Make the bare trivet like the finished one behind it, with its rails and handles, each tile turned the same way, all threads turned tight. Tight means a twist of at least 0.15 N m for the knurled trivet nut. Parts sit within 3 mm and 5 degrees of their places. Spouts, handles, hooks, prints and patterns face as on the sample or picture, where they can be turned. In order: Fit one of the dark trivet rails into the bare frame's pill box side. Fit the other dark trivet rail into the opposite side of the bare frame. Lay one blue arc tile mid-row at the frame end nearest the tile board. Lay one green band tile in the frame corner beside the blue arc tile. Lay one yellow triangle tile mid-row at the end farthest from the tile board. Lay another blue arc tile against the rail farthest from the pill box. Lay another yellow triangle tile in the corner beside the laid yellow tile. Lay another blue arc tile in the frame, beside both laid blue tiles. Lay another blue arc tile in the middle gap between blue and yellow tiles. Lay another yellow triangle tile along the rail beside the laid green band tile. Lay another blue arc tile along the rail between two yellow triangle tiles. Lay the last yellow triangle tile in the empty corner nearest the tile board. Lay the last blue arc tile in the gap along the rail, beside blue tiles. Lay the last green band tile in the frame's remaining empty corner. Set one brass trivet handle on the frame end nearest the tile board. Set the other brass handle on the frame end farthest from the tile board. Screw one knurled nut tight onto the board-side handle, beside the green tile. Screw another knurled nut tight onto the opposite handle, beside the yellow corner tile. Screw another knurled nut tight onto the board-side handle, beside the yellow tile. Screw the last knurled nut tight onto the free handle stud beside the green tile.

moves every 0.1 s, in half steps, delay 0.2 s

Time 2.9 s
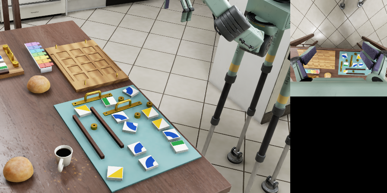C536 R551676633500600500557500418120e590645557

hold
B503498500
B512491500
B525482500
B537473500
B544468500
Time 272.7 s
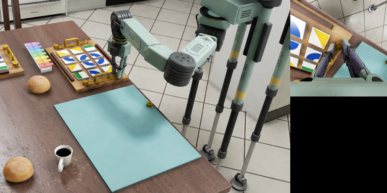C536 R496739612500600500568500426022e550686539

R500502500500616500500
R500500500500616500500
R500500500500614500500
R500500500500602500500
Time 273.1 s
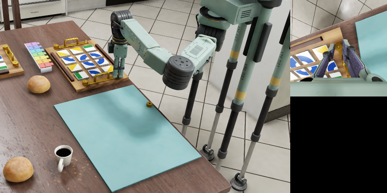C536 R496739612500600500492500400022e549688539

R500500500500580500500
R500500500500548500500
R500500500500518500500
hold
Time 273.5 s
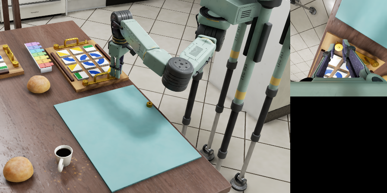C536 R496739612500600500439500421022e549690540

hold
R500500500500470500510e501504498
R500500500500438500505
R500500500500410500500
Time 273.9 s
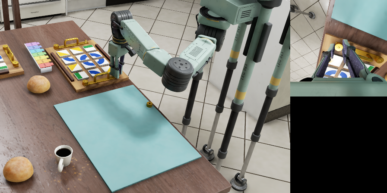C536 R496739612500600500439500421022e549690540

R500500500500392500500
R500500500500382500500
R500502500500384500500e499492502
R500500500500382500500
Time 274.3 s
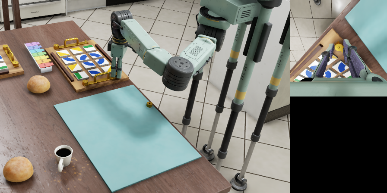C536 R496739612500600500511500401027e549688539

R500500500500382500500
R498500499500382500500
R500500500500384500500
R500500500500382500500
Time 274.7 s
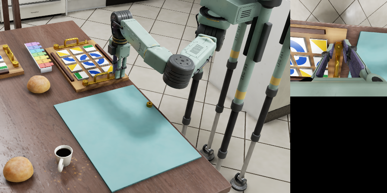C536 R496739612500600500581500441027e550685539

R500500500500382500500e503490499
R498500499500384500500
R500500500500382500500
R501500498500384500500
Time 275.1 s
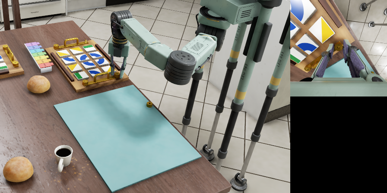C536 R496739612500600500600500509027e550682539

R501500498500382500500
R500500500500382500500
R500500500500384500500
R500500500500384500500
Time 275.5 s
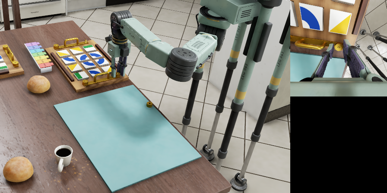C536 R496739611500600500560500580027e551677540

R501498498500384500500e503482503
R502498501500382500500
R502500501500386500500
R500500500500398500500
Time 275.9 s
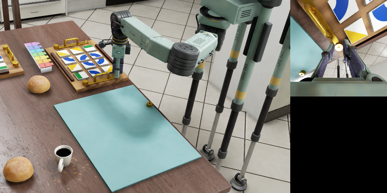C536 R496739611500600500483500599027e551673540

R500500500500424500488
R500500500500478500500
R500500500500536500500
R500500500500580500500e498524495
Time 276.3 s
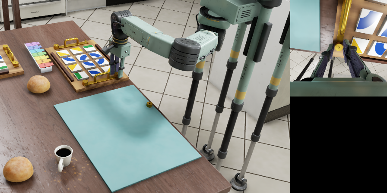C536 R496739612500600500429500571023e552669541

R500500500500600500500
R500500500500606500500
R500500500500608500490
R500500500500608500500
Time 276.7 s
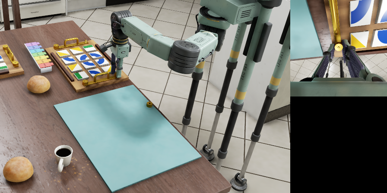C536 R496739612500600500475500597022e551674540

R500500500500608500500
R500500500500608500500
R500500500500608500500e496524498
R500500500500606500500
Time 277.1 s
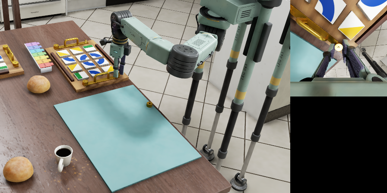C536 R496739612500600500558500581022e551677540

R500500500500606500500
R500500500500608500500
R500500500500610500500
R500500500500608500500
